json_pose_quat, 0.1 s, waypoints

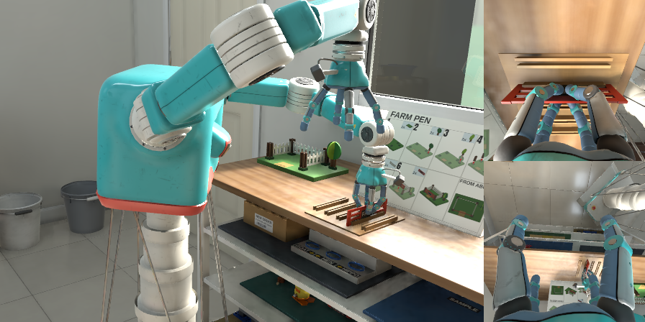R 399 -273 337, 0 0 -100, 0 100 0, 126, tips 0 -73 123, 72 0 123, 0 72 123, -72 0 123. L 548 86 38, -1 0 -100, -8 -100 0, 8, tips 0 11 123, 11 0 124, 0 -10 124, -11 0 123. Base. Camera 239 -1216 524, -3 96 -27, 100 4 2
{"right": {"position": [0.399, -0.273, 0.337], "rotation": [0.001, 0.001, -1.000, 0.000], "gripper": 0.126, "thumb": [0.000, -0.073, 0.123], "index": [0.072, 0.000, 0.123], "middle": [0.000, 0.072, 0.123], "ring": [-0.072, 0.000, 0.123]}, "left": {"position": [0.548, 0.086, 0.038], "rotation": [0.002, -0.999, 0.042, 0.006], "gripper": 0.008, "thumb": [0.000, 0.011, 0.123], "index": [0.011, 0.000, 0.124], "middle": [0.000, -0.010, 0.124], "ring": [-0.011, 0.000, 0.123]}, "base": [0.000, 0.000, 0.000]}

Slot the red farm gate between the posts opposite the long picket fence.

{"right": {"position": [0.398, -0.273, 0.337]}, "left": {"gripper": 0.006, "thumb": [0.000, 0.012, 0.123], "index": [0.011, 0.000, 0.123], "middle": [0.000, -0.009, 0.123], "ring": [-0.007, 0.000, 0.123]}}
